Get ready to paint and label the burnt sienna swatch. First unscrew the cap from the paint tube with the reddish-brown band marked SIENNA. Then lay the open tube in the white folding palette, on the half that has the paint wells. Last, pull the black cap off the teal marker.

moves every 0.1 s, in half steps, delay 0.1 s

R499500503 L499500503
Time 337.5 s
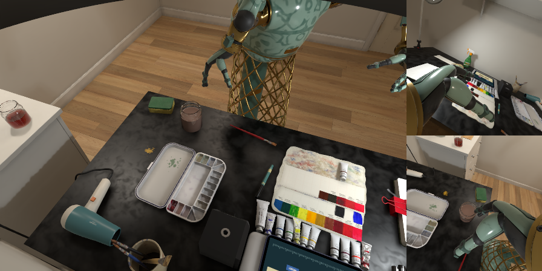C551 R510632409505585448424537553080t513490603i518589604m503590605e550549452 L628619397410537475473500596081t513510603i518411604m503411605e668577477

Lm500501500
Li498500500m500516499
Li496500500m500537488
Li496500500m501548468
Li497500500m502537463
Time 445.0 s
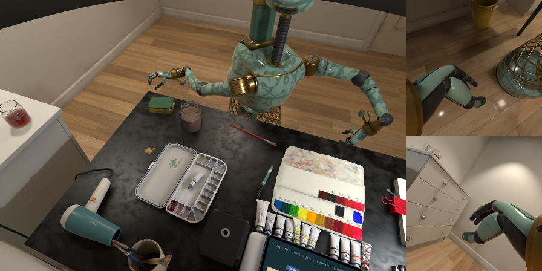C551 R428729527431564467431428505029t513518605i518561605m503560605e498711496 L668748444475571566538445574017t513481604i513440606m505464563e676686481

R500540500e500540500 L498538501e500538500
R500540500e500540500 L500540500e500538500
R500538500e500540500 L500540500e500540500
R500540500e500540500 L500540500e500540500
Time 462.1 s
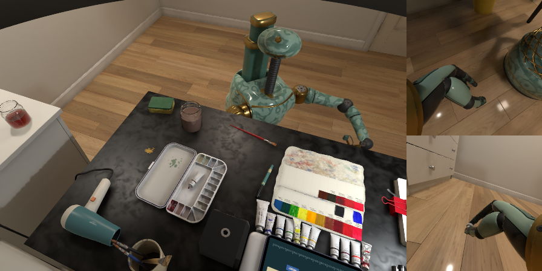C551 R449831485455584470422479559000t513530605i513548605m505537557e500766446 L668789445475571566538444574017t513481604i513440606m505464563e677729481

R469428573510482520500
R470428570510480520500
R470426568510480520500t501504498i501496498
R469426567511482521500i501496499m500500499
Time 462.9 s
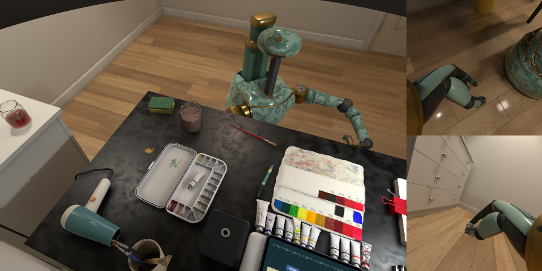C551 R435797514441574467420448529000t514530604i514548605m505537557e500769474 L668789445474571566538445574017t513481604i513440606m505464563e676729481

R472416554515484522500t500504499
R478416546515484522500t500506498i500495498
R483420537515484520500i500494498m500500499
R488436524510488515500t501507498m500500498
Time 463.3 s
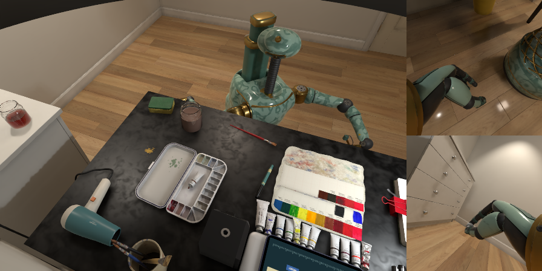C551 R429779525434567467426433512000t514530604i513548605m505537557e500762491 L668789445474571566538445574017t513481604i513440606m505464563e676730481

R494456511506494510500t501504499i501496499e492474518
R497480503t500503499m500501500
Rm500500501
R500500500m500500502
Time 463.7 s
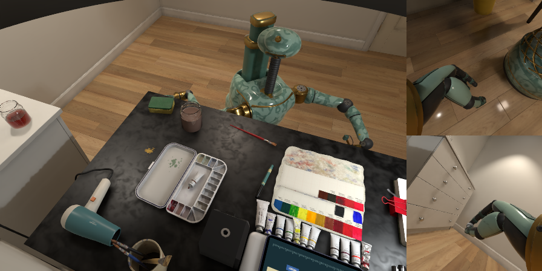C551 R428770528431564467430429506000t514530604i514548605m505537555e499756497 L668789445475571566538445574017t513481604i513440606m505464563e676729481

hold
hold
hold
R500498500 L500496500
R500492500e501490502 L500490500e500492500
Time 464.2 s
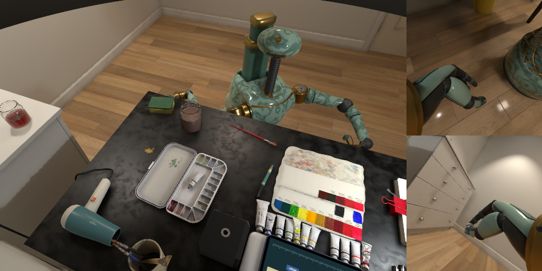C551 R428770528431564467430429506000t513530604i514548605m505537557e499756497 L668789445475571566538445574017t513481604i513440606m505464563e676729481

R500486500e501480502 L500484500e499484498
R500478500e501476502 L500480500e499476498
R500472500e500472500 L498474501e500472500
R500468500e500466500 L500466500e500466500
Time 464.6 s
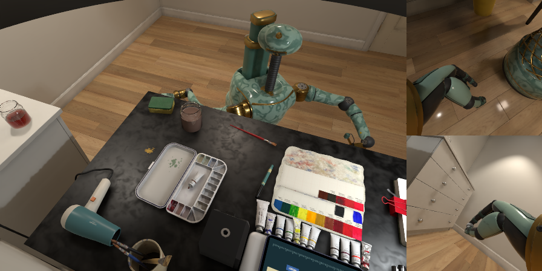C551 R428766528431564467430429506000t513530604i514548605m505537557e499752497 L668785445475571566538445574017t513481604i513440606m505464563e676726481

R500462500e500460500 L500460500e500460500
R500456500e498456501 L500454500e500456500
R500450500e497456499 L500450500e501452502
R500446500e497456499 L500448500e501452502
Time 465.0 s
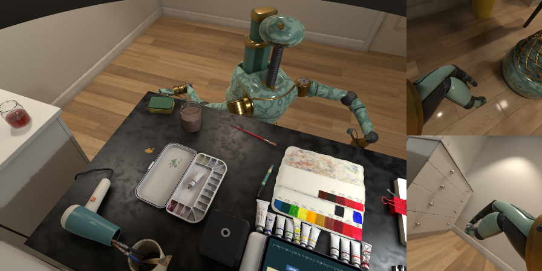C551 R428757528431564467430429506000t513530604i514548605m505537557e499744497 L668776445475571566538445574017t513481604i513440606m505464563e676718481

R500452500e500456500 L500452500e501454502
R500456500e500456500 L500456500e500456500
R500458500e500456500 L500458500e500456500
R499458498e500456500 L500458500e500456500
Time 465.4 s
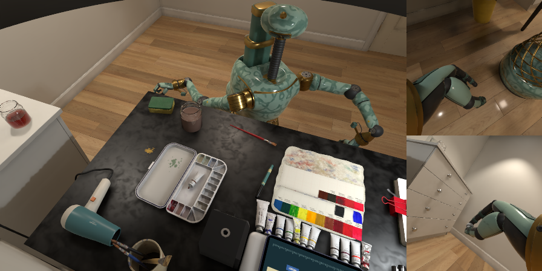C551 R428746528431564467430429506000t513530604i514548605m505537557e499734497 L668765444475571566538445574017t513481604i513440606m505464563e677707482

R500456500e500456500 L500456500e500456500
R500460500e501456502 L500458500e500458500
R500456500e501456502 L501456502e500456500
R500454500e500454500 L499454503e500454500
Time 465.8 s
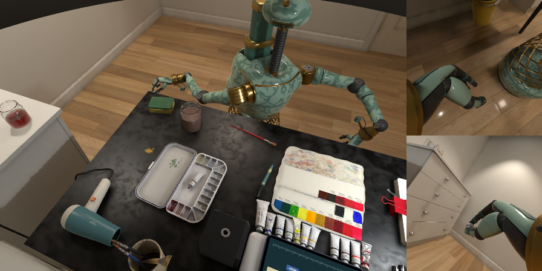C551 R428735528431564467430429506000t513530604i514548605m505537557e499722497 L668754445475571566538444574017t513481604i513440606m505464563e677695482

R500458500e500454500 L498456501e500454500
R500458500e500456500 L500458500e499456498
R500456500e500456500 L500456500e499456498
R500458500e501456502 L500458500e499456498
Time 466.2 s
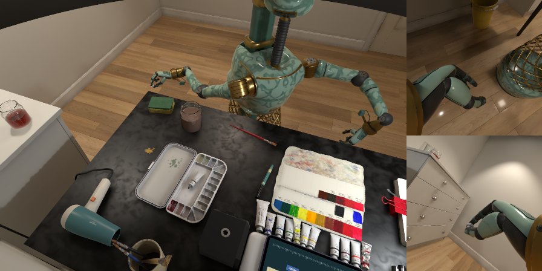C551 R428726528431564467430429506000t513530604i514548605m505537557e499714497 L668745445475571566538445574017t513481604i513440606m505464563e677688482

R500458500e501454502 L500456500e499456498
R500456500e498454501 L500454500e500456500
R498454501e498454501 L500454500e500456500
R500456500e500458500 L500458500e499458498
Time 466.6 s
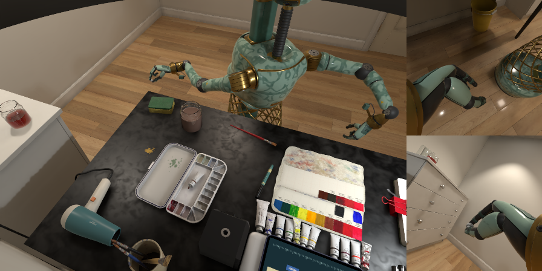C551 R428715528431564467430429506000t513530604i514548605m505537557e499702497 L668734445475571566538445574017t513481604i513440606m505464563e677675482

R500456500e500458500 L500458500e499456498
R500460500e500458500 L500460500e499458498
R500460500e500458500 L498458501e500458500
R500460500e501458502 L498460501e500458500
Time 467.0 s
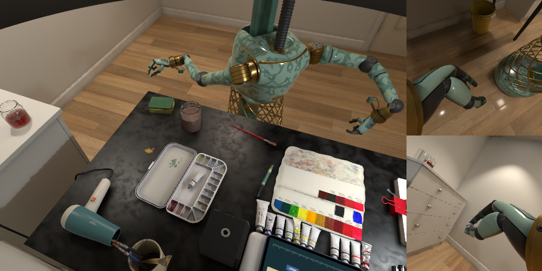C551 R428707528431564467430429506000t513530604i514548605m505537557e499695497 L668726445475571566538445574017t513481604i513440606m505464563e677668481

R500460500e501456502 L500458500e499458498
R500456500e500456500 L500454500e500456500
R500456500e498456501 L500456500e500456500
R499458498e500456500 L500460500e499458498
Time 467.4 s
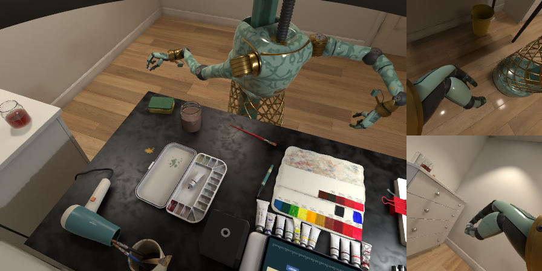C551 R428698528431564467430429506000t513530604i514548605m505537557e499686497 L668716445475571566538445574017t513481604i513440606m505464563e677659482

R499458498e500456500 L500458500e499458498
R500454500e500454500 L500454500e500454500
R500456500e501454502 L500454500e500454500
R498458501e501454502 L500456500e500456500
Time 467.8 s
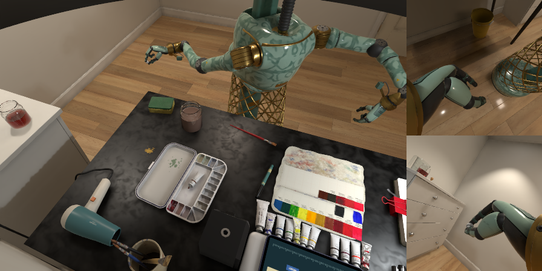C551 R428688528431564467430429506000t513530604i514548605m505537557e499676497 L668707445475571566538445574017t513481604i513440606m505464563e677649482

R500458500e501454502 L500456500e500456500
R500454500e498456501 L500456500e500454500
R500456500e500456500 L500458500e500456500
R500462500e501456502 L500462500e499458498
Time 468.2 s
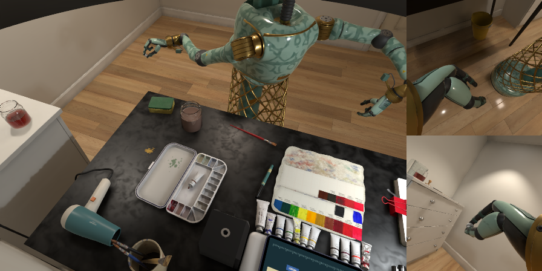C551 R428677528431564467430429506000t513530604i514548605m505537557e499664497 L668696445475571566538445574017t513481604i513440606m505464563e677637481

R500470500e502456504 L500468500e498462496
R500476500e502466504 L500474500e499470498
R500482500e499480503 L498482501e500480500
R500488500e496490502 L498488501e500488500
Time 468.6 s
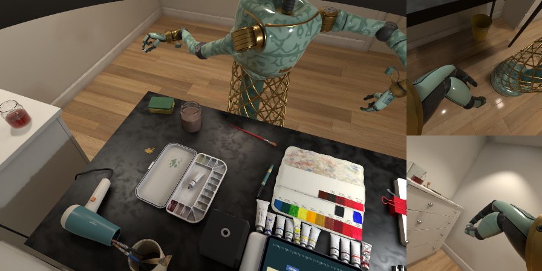C551 R428671528431564467430429506000t513530604i514548605m505537557e499656497 L668690445475571566538445574017t513481604i513440606m505464563e676630481

hold
hold
R498498501
hold
hold
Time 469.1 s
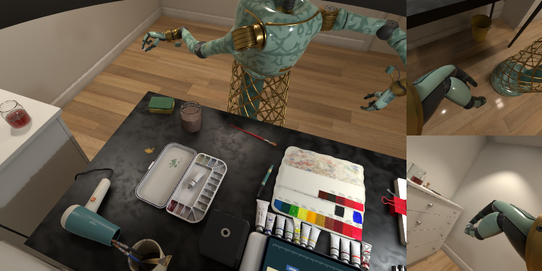C551 R428671528431564467430429506000t513530604i514548605m505537557e499656497 L668690445475571566538445574017t513481604i513440606m505464563e676630481

R502502499497506499500
R503504497494514500500
R505508491485526500500
R508510488478540498500
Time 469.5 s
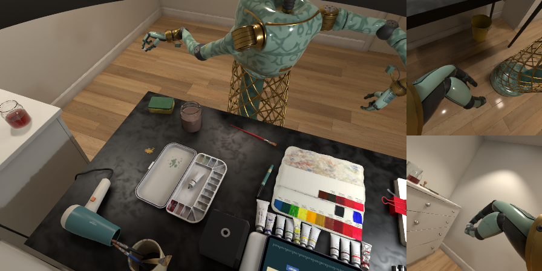C551 R428671528429564469431429511000t513530604i514548605m505537557e498658493 L668689445475571566538445574017t513481604i513440606m505464563e676630481

R514514481470552501500
R521516476465558504500t501504499e470502374
R528516473461560505500t501505499i500495498e465474372
R535518469459560506500t501506498i500494497m500500499e466446378
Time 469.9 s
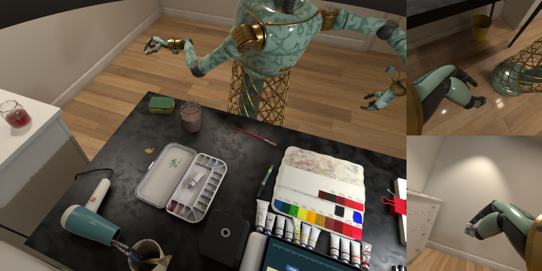C551 R432674523419557486446437555000t514530604i514548605m505537557e491661464 L668689444475571566538445574017t513481604i513440606m505464563e676629481

R541518464459558506500t501507498i501493497m500500498
R544518460460554508500t501508498
R548516459463546509500m500500498
R552516457465540510500t501507498m500500498
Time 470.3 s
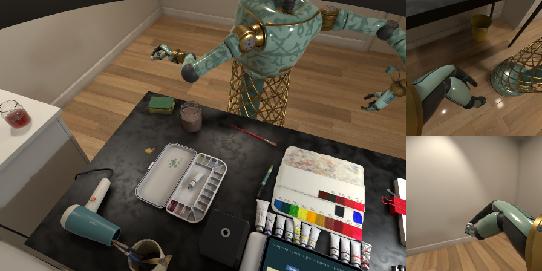C551 R439677516414551503476454586000t514530604i514547605m506537555e486647447 L668690444475570566538444574017t513481604i513440606m505464563e676629481

R564516450466542512500e473362539
R577514439466544512500e483384559
R584508425468540511500e495422547
R589504421470536510500
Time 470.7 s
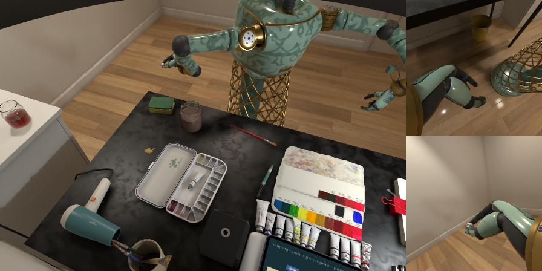C551 R454681505414547519510479597000t514530605i514547605m506537554e481620452 L668689444475571566538444574017t513481604i513440606m505464563e677629481

R591500420474534511500
R591496420476530510500
R590494418480526508500
R588490419481526508500
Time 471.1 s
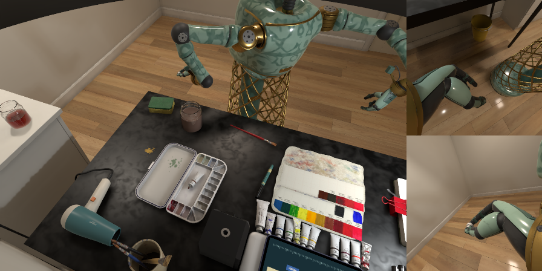C551 R477681485418547532538504592000t514530604i514547605m506537554e481616457 L668689444475570566538444574017t513481604i513440606m505464563e677629482

R588488419481524506500
R588486419481522506500
R585482416481522506500
R582480415478522505500
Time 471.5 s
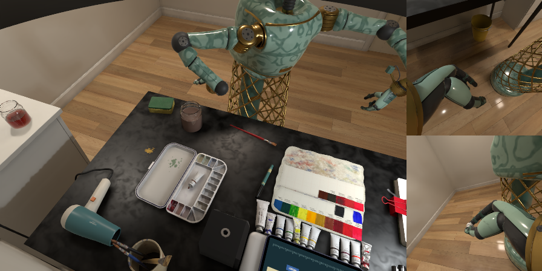C551 R496678467422549539553520582000t514530604i514547605m506537554e482624449 L668689444475571566538444574017t513481604i513440606m505464563e677629482

R580478411477522503500
R578476410475522502500
R573474408470522501500
R569474405468522500500
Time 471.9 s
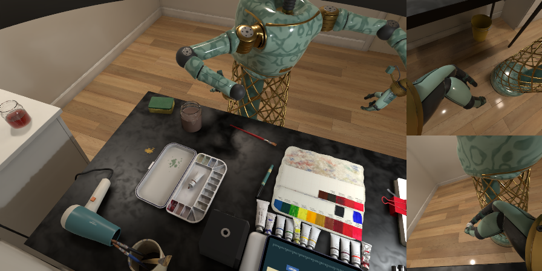C551 R512674450427554541564534569000t514530604i514547605m506537554e485628440 L668689444475571566538444574017t513481604i513440606m505464563e677629482

R566474402463524500500
R560476398456526498500
R550478395448530495500
R543482394442532491500
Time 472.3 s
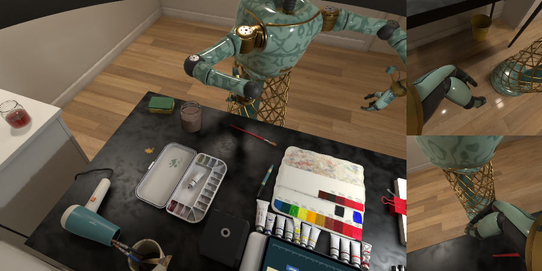C551 R527668425436568535576552539000t514530604i514547605m506537554e493627427 L668690444475571566538444574017t513481604i513440606m505464563e677629482

R533488396438532486500e510496487 Le497502493
R525494401437530483500
R514502408435530479500
R508508413436530476500
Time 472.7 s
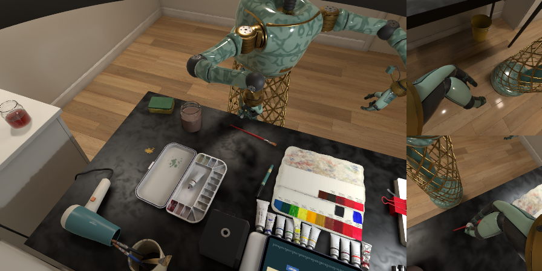C551 R534666404448584517585552500000t514530604i514547605m506537554e494626427 L668690444475571566538444574017t513481604i513440606m505464563e677629482

R502514419439530473500
R499520427443528471500t500507498m500501499
R496524437450526473500
R496524448457522474500
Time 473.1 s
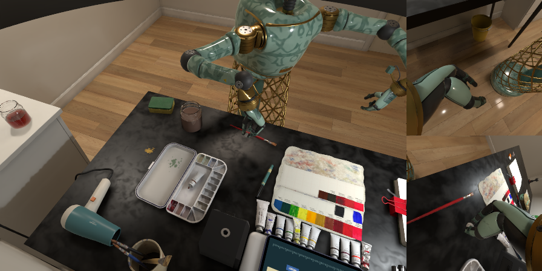C551 R535669385466593485589526461000t514530604i514547605m506537553e488626435 L668689444474571566538444574017t513481604i513440606m505464563e677629482

R496520463470514480500
R497516477481508486500
R498510490491506493500t500506498i501494498
Rt499503499i500497499m500499501
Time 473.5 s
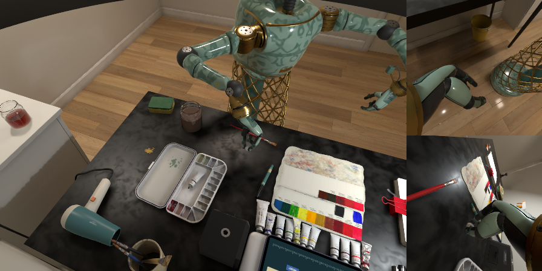C551 R535673376478592467585501447000t514530604i514547605m506538553e485626439 L668689444475570566538444574017t513481604i513440606m505464563e677629482

Rm500499502
Rt500503499m500499503
hold
hold
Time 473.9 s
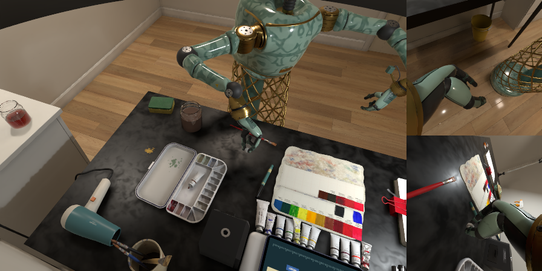C551 R535673375478591466584500446000t513530604i513548605m506537555e485626440 L668689444475570566538444574017t513481604i513440606m505464563e677629482

hold
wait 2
R499510503m500500501
R499520503
R501526502
